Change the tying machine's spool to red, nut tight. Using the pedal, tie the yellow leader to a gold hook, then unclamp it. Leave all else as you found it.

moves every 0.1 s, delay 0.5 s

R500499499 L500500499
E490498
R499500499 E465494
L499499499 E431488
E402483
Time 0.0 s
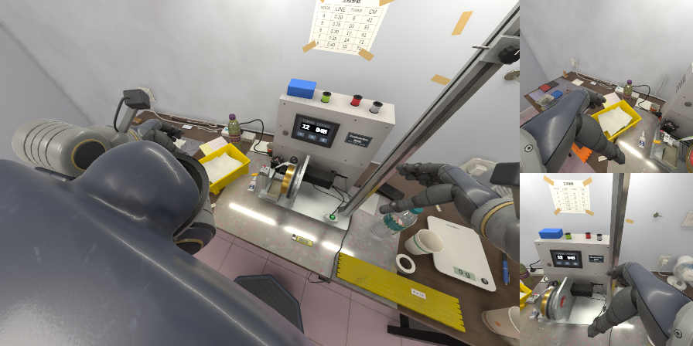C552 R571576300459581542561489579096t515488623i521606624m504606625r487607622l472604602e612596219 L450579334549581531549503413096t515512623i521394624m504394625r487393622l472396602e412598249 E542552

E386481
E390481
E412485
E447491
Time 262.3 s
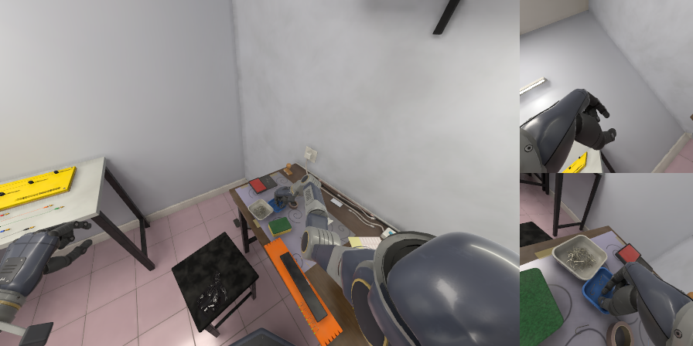C541 R526682394493599492422500563000t515538625i516556626m506544575r490540566l479539559e543620309 L397595302495565576504576436012t515473624i515434625m506456574r490460566l479461560e434633201 E477541

Rt500504500m500500497r500501498
R500501498
Rl501500499
Rt500504499i501496499
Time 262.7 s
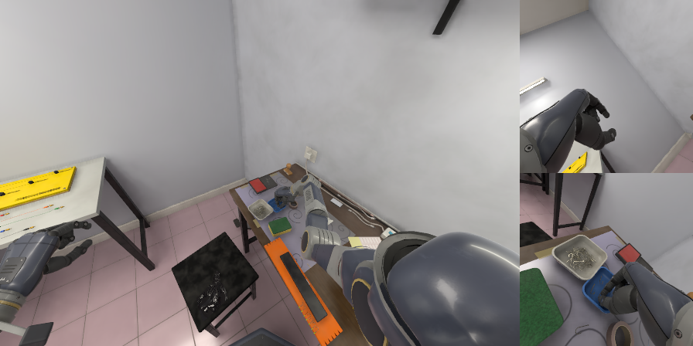C541 R526682394493599492422500563000t515540624i517553625m506543573r490540565l479539558e543619309 L397595302495565576504576436012t515473624i515434625m506456574r490460566l479461560e434633201 E477541

R500502499
hold
hold
hold
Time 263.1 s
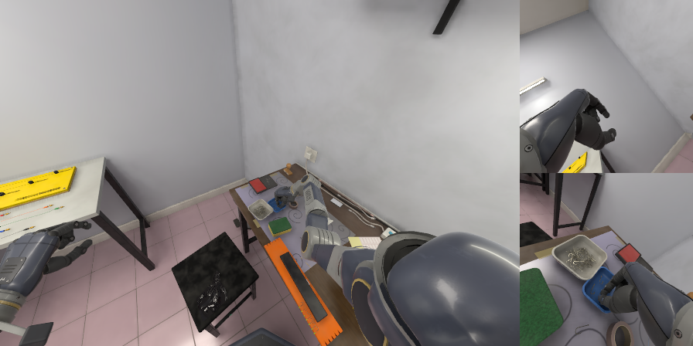C541 R526682394493599492422500563000t515541625i516553626m506543570r490541562l478540556e543620309 L397595302495565576504576436012t515473624i515434625m506456574r490460566l479461560e434633201 E477541

hold
hold
hold
R500500499
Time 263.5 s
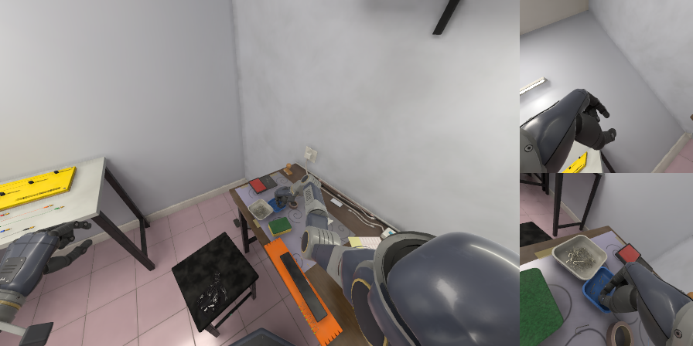C541 R526682394493599492422500563000t515541625i517553626m506543569r490541562l479540556e543619309 L397595302495565576504576436012t515473624i515434625m506456574r490460566l479461560e434633201 E477541

R500499499
R500496499
R500493498
R501489498t500505499
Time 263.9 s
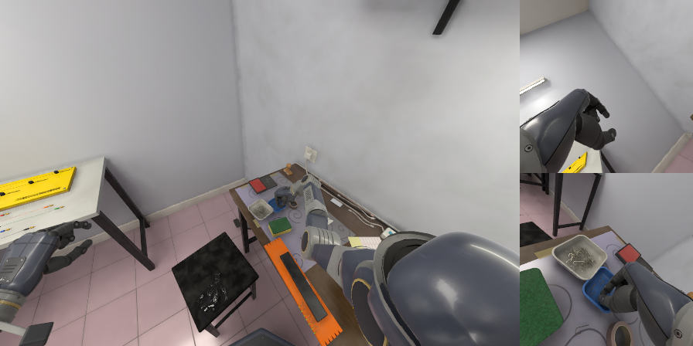C541 R526682394493599492422500563000t515541625i517553626m506543569r490541562l479540556e543619309 L397595302495565576504576436012t515473624i515434625m506456574r490460566l479461560e434633201 E477541

R501487499
R500486500
R500486500
R500491499
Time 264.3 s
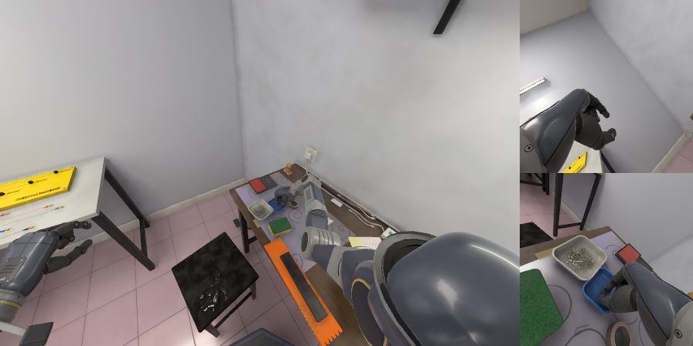C541 R526681393493599492422500563000t515541625i517553626m506543569r490541562l479540556e543620308 L397595302495565576504576436012t515473624i515434625m506456574r490460566l479461560e434633201 E477541

R500496499
hold
hold
R499501500499497499500
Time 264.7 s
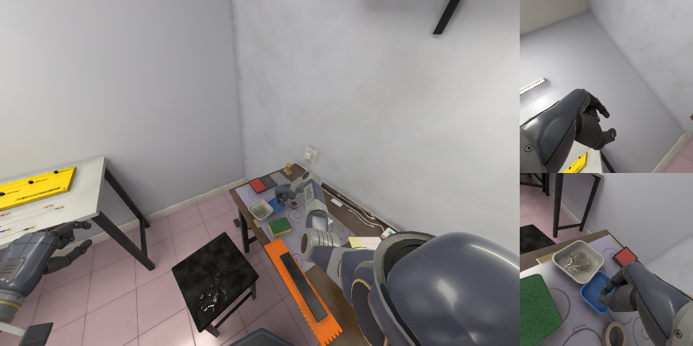C541 R526675393493599492422500563000t515542625i517553626m506543569r490541562l479540556e543620308 L397595302495565576504576436012t515473624i515434625m506456574r490460566l479461560e434633201 E477541

R498503500499495498500t500502499i500498499m500500501r500500501l500500501
R498503500499494497500t500496499i499503499m500500503r500500502l500500502
R498503500498494498500t500492500i499507500m500500505r500499503
R499506500t500493500i499506500m500500502r500499503l500500502
R500509499500499499500m500500502r500500502
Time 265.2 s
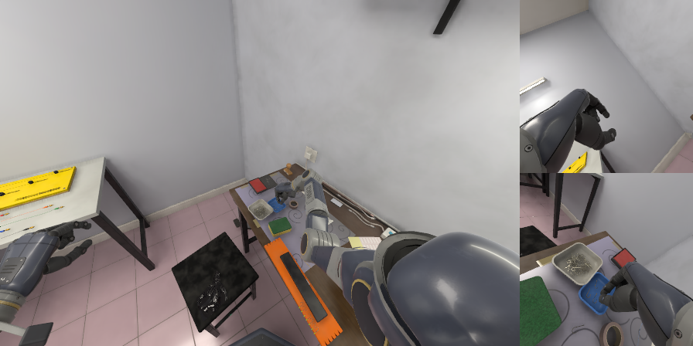C541 R526674393493599492422500563000t515542625i517553626m506543569r490541562l479540556e543620308 L397595302495565576504576436012t515473624i515434625m506456574r490460566l479461560e434633201 E477541

R500509498
R500507499l500499501
R500506499
R500505499
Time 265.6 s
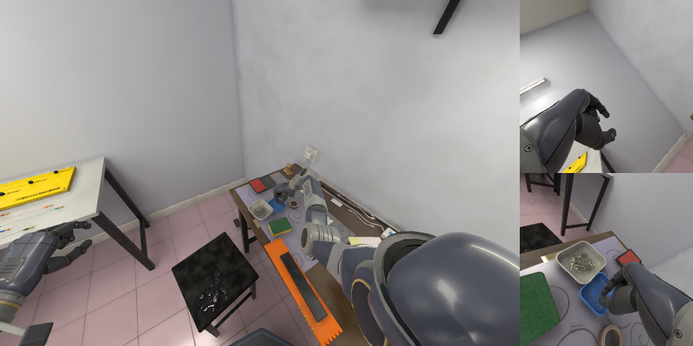C541 R525676394497599489417504556000t515538624i516556625m506543572r490541564l479540558e543617312 L397595302495565576504576436012t515473624i515434625m506456574r490460566l479461560e434633201 E477541

hold
hold
hold
hold
